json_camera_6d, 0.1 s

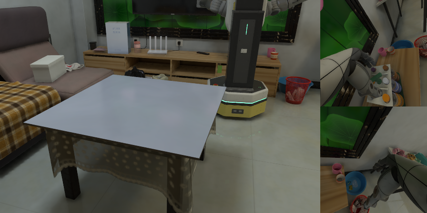R 1217 -954 2451, 0 92 40, 87 -20 46, 99, tips 9 -6 134, 25 109 135, 7 108 135, -11 109 131. L 868 -890 2643, 0 91 40, -90 18 -39, 75, tips 11 -5 134, 26 -97 135, 7 -97 135, -11 -43 71. Base. Camera 1022, 0 -92 -40
{"right": {"position": [1.217, -0.954, 2.451], "rotation": [-0.498, -0.350, 0.794, 0.867, -0.200, 0.456], "gripper": 0.099, "thumb": [0.009, -0.006, 0.134], "index": [0.025, 0.109, 0.135], "middle": [0.007, 0.108, 0.135], "ring": [-0.011, 0.109, 0.131]}, "left": {"position": [0.868, -0.890, 2.643], "rotation": [0.433, 0.363, -0.825, -0.901, 0.179, -0.395], "gripper": 0.075, "thumb": [0.011, -0.005, 0.134], "index": [0.026, -0.097, 0.135], "middle": [0.007, -0.097, 0.135], "ring": [-0.011, -0.043, 0.071]}, "base": [0.000, 0.000, 0.000]}

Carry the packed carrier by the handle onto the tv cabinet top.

{"right": {"position": [1.217, -0.954, 2.451], "rotation": [-0.498, -0.350, 0.794, 0.867, -0.200, 0.456], "gripper": 0.099, "thumb": [0.009, -0.006, 0.134], "index": [0.025, 0.109, 0.135], "middle": [0.007, 0.109, 0.135], "ring": [-0.011, 0.109, 0.131]}, "left": {"position": [0.868, -0.891, 2.641], "rotation": [0.432, 0.361, -0.826, -0.902, 0.174, -0.396], "gripper": 0.075, "thumb": [0.011, -0.005, 0.134], "index": [0.026, -0.097, 0.135], "middle": [0.007, -0.096, 0.135], "ring": [-0.011, -0.044, 0.071]}, "base": [0.000, 0.000, 0.000]}
